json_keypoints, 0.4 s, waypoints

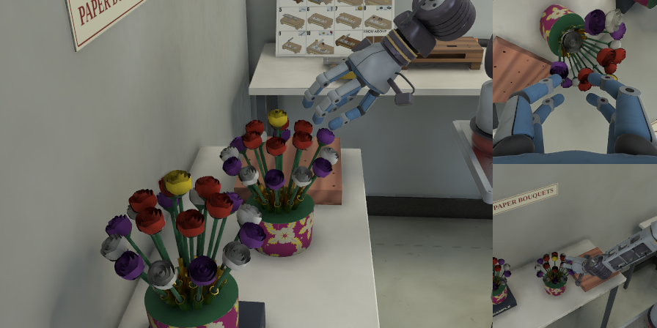R 708 276 198, 73 3 -68, 46 72 53, 39, tips 18 -27 146, 18 28 146, -18 26 146, -18 -26 146. Camera 705 1178 575, 14 -87 -47, -99 -13 -5
{"arm": {"points": [619.7, 272.2, 279.9, 694.2, 255.1, 182.9, 721.1, 297.3, 213.9], "thumb": [18.0, -27.1, 145.8], "index": [18.4, 27.8, 146.1], "middle": [-18.4, 26.3, 146.1], "ring": [-18.4, -26.2, 146.5]}}

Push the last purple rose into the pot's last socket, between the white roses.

{"arm": {"points": [628.0, 277.8, 262.2, 702.2, 260.2, 164.8, 729.9, 303.7, 196.9], "thumb": [18.9, -28.9, 146.7], "index": [18.4, 28.4, 146.0], "middle": [-18.4, 27.2, 146.3], "ring": [-18.4, -27.4, 146.2]}}
